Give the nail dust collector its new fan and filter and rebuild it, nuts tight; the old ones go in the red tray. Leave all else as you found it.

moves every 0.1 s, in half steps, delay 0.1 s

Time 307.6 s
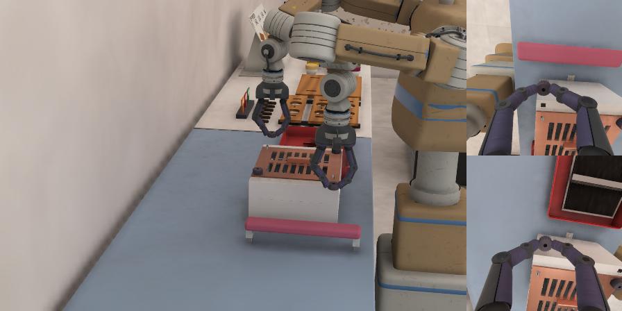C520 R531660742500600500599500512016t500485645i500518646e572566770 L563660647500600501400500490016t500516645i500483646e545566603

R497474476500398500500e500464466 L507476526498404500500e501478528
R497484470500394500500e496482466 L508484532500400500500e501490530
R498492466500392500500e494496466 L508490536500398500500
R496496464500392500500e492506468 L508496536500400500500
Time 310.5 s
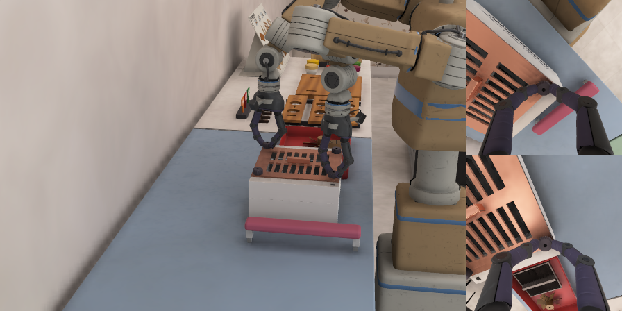C520 R528663722500600500419500559016t500485645i500518645e569563748 L566663667500600500557500418016t500516645i500483646e546569626

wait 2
R502498500498546500500 L502498500500546500500
R502498500498592500500 L502498500500592500500e502486500
R504498500500612500500 L502496500500612500500
R504498500500610500500 L502496500500610500500
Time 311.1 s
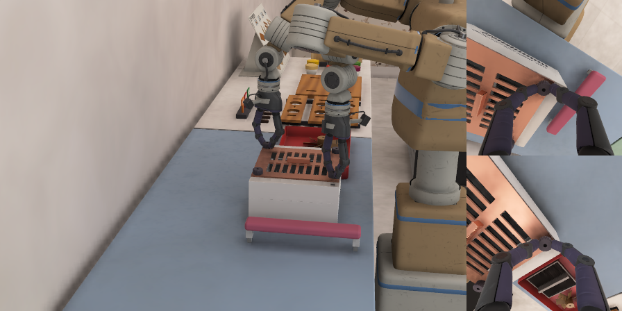C520 R528663722500600500452500588016t500485645i500518645e568566750 L566663667500600500516500401016t500516645i500483646e546567626

R504498500500610500500 L502498500500612500500
R504498500500610500500 L502496500500612500500
R506498500500610500500 L502496502500610500500e506484506
R506498500500612500500 L502496502500610502500
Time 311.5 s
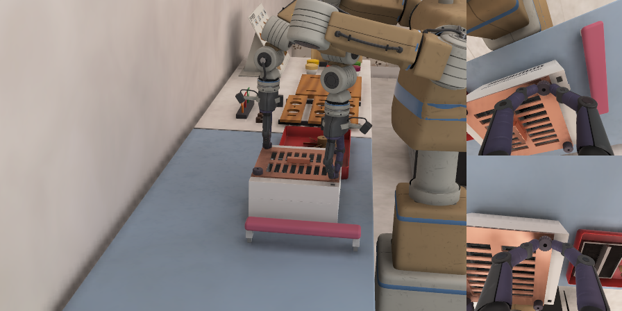C520 R528664722499600500532500595016t500485645i500518645e568571753 L566663667500600500438500422016t500516645i500483646e547565627

R506498500500614500500 L504496502500612502500
R506498498498612500500t500527485i500458474e500518496 L504496500500614500500
R506498498498610500500e500504496 L504496500500612500500
R506496498500608500500t500527486i500460475 L504496500500610500500
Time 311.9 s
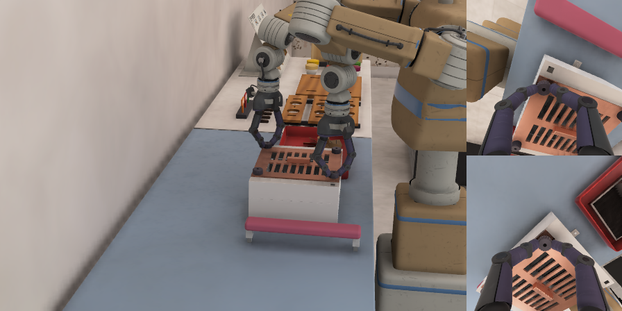C520 R527664722500600500592500539016t500484645i500517645e567574754 L566663667500600500400500495016t500516645i500483646e548562628

R506498498500612500500e498506492 L504496500500612500500e506488508
R506498496500610500500e498498494 L504496500500610500500
R504496496500610500500e498500492 L504496500500610500500
R504498496500612500500i500461476e498504492 L504496500500612500500
